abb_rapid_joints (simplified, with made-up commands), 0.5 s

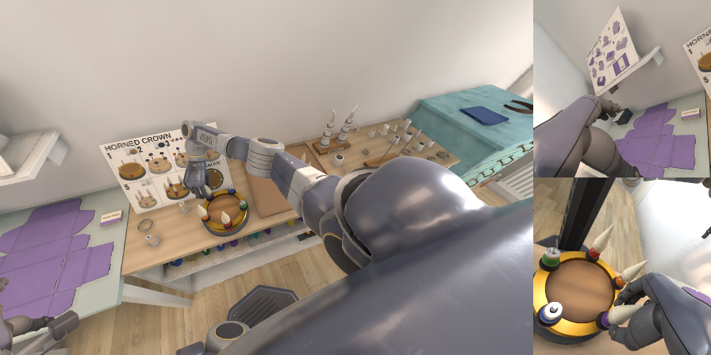R joints 3 72 -66 19 91 -102 -125, 550 -89 111, 0 0 -100, -77 64 0, 23, tips 15 25 125, 24 65 126, 6 61 126, -10 41 66, -21 40 59. L joints -81 29 127 141 22 -66 -44, 400 330 264, 54 17 -83, -79 -24 -56, 96, tips 15 12 123, 21 -106 124, 4 -106 125, -13 -107 122, -28 -104 102. Torso joints 622. Base. Head -37 52. Camera 94 -45 697, 50 -37 -78, -60 -80 0
T_ROB_R: MoveAbsJ [2.7,71.8,-65.6,18.6,91.5,-102.4,-125.4], v10, fine, tool0;
T_ROB_R: g_MoveTo 23.0;
T_ROB_R: Set_thumb [15.1,25.2,124.6];
T_ROB_R: Set_index [23.8,64.8,125.9];
T_ROB_R: Set_middle [5.9,61.5,125.8];
T_ROB_R: Set_ring [-10.2,40.6,66.1];
T_ROB_R: Set_little [-21.3,39.5,59.1];
T_ROB_L: MoveAbsJ [-81.0,29.3,126.9,141.2,22.3,-65.9,-43.9], v10, fine, tool0;
T_ROB_L: g_MoveTo 96.0;
T_ROB_L: Set_thumb [15.0,12.0,123.1];
T_ROB_L: Set_index [21.1,-105.7,124.2];
T_ROB_L: Set_middle [4.0,-106.2,125.3];
T_ROB_L: Set_ring [-12.5,-106.9,121.5];
T_ROB_L: Set_little [-28.1,-104.4,102.2];
Set_torso [622.1];
Set_base [0.0,0.0,0.0];
Set_head [-36.8,51.6];

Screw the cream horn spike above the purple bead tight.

T_ROB_R: MoveAbsJ [9.3,69.6,-67.4,28.5,94.9,-97.3,-113.4], v80, fine, tool0;
T_ROB_R: g_MoveTo 4.7;
T_ROB_R: Set_thumb [15.9,41.3,121.3];
T_ROB_R: Set_index [22.8,55.0,123.6];
T_ROB_R: Set_middle [5.9,54.0,122.6];
T_ROB_R: Set_ring [-10.2,40.6,63.1];
T_ROB_R: Set_little [-21.3,39.5,56.1];
T_ROB_L: MoveAbsJ [-81.1,29.4,126.8,141.3,22.2,-65.9,-43.9], v10, fine, tool0;
Set_base [0.1,0.0,0.0];
